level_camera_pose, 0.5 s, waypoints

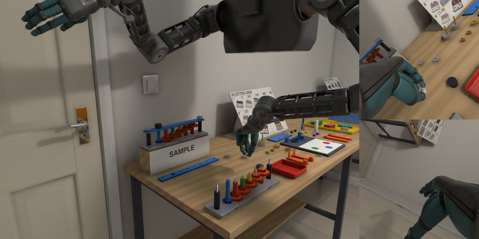R -322 -84 663, -87 44 21, -16 15 -98, 96, tips 15 -12 123, 21 106 124, 4 106 125, -13 107 122. L 263 362 935, -1 100 1, 35 1 -94, 7, tips 15 -35 124, 24 -58 125, 7 -57 124, -10 -42 58. Base. Camera 451, 0 23 97, 100 2 0
R420479416413544521484515402096t500500500i500500500m500500500r500500500 L566590484499600501535501406007t500500500i500500500m500500500r500500500 B500500500

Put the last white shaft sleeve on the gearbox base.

L564586456499600500534500406000t503494498i499506498r500500501
